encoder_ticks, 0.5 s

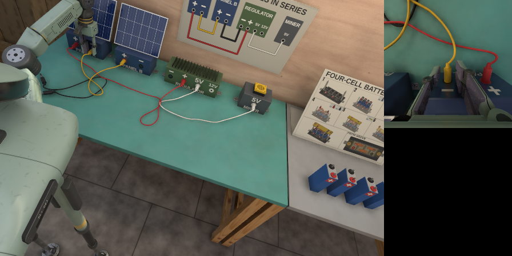R joints -34 108 77 57 81 111 164, 840 40 1019, -1 0 -100, 19 98 0, 34. Torso joints 595. Base. Camera -163 -396 1761, 64 -12 -76, 7 -98 21
1666,3280,2925,2691,2969,3312,3915,34,595,0,0,2048

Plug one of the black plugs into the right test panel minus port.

1622,3296,2900,2743,2944,3331,3874,34,595,0,0,2048
